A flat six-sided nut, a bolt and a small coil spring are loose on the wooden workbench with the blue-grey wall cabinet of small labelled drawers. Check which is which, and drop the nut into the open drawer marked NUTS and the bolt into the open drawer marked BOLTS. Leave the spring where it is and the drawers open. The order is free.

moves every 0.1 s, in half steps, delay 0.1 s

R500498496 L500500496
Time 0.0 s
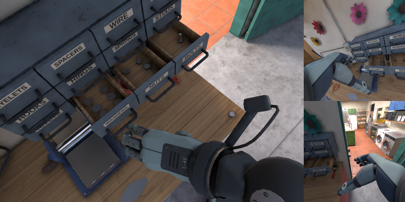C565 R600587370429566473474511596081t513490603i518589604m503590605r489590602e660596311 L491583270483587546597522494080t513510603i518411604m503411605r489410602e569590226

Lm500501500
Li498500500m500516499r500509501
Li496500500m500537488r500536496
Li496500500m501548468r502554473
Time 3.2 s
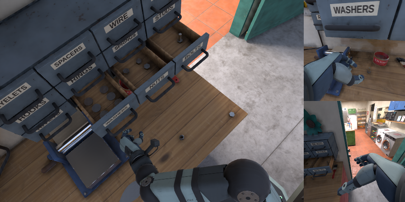C565 R600587370430566473474511596081t513490603i518589604m503590605r489590602e660596311 L461683303517566574596504474017t512482604i513440605m505463563r492466556e531622253

L458560560499500497500
L464550552500500496500
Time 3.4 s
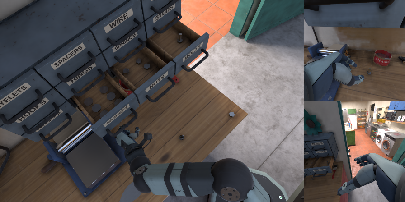C565 R600587370430566473474511596081t513490603i518589604m503590605r489590602e660596311 L456690310519566573596503473017t512482604i513440605m505463563r492466556e526629254

L471542546
L479534537501500498500
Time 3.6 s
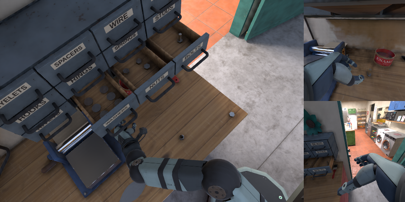C565 R600587370430566473474511596081t513490603i518589604m503590605r489590602e660596311 L452695315520565573596501472017t512482604i513440605m505463563r492466556e523635254

L487528529503502499500
L492518518503502499500
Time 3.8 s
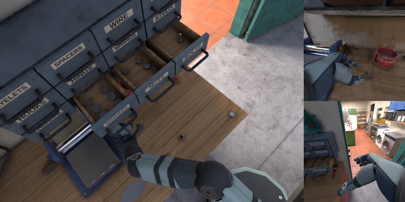C565 R600587370430566473474511596081t513490603i518589604m503590605r489590602e660596311 L450699319521565573596500472017t512482604i513440605m505463563r492466556e520640254

L497508507501500498500
hold
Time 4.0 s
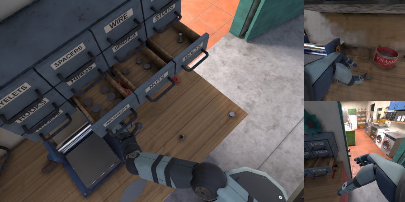C565 R600587370430566473474511596081t513490603i518589604m503590605r489590602e660596311 L449701321522564573596500471017t512482604i513440605m505463563r492466556e519641254

hold
hold
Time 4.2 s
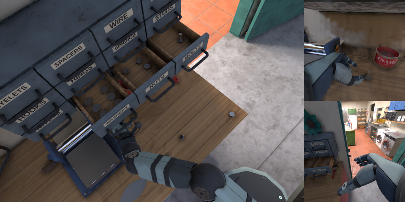C565 R600587370430566473474511596081t513490603i518589604m503590605r489590602e660596311 L449701321522564573596499472017t512482604i513440605m505463563r492466556e519641254

hold
L503498497
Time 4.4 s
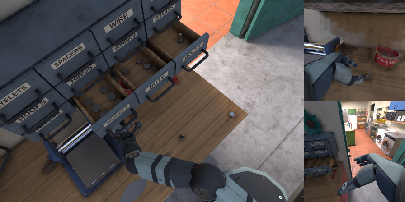C565 R600587370430566473474511596081t513490603i518589604m503590605r489590602e660596311 L449701321522564573596500472017t512482604i513440605m505463563r492466556e519641254

hold
hold
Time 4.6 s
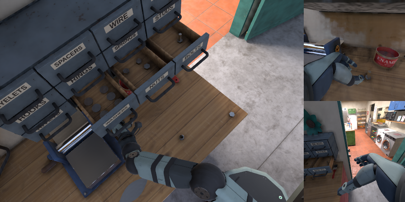C565 R600587370430566473474511596081t513490603i518589604m503590605r489590602e660596311 L450701321522564573596500472017t512482604i513440605m505463563r492466556e520641254

L503498499
L502508510500504500500
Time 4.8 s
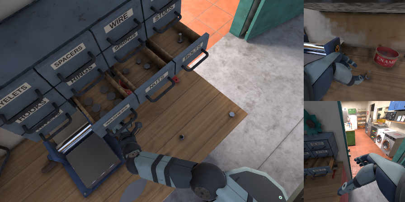C565 R600587370430566473474511596081t513490603i518589604m503590605r489590602e660596311 L450701321522564573596500472017t512482604i513440605m505463563r492466556e520641254

L505520524500506500500
L505530533500508500500
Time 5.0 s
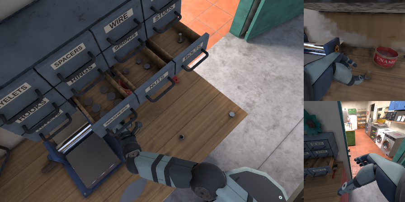C565 R600587370429566473474511596081t513490603i518589604m503590605r489590602e660596311 L450702323523564573595500470017t512482604i513440605m505463563r492466556e518644254

L506530536502508501500
L506528531502506501500
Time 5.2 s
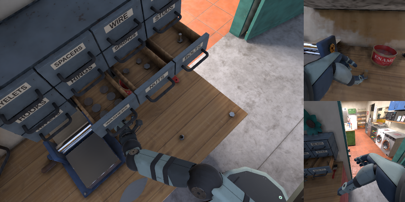C565 R600587370430566473474511596081t513490603i518589604m503590605r489590602e660596311 L450705327525564572594500467017t512482604i513440605m505463563r492466556e517649254

L508524526
L509516519
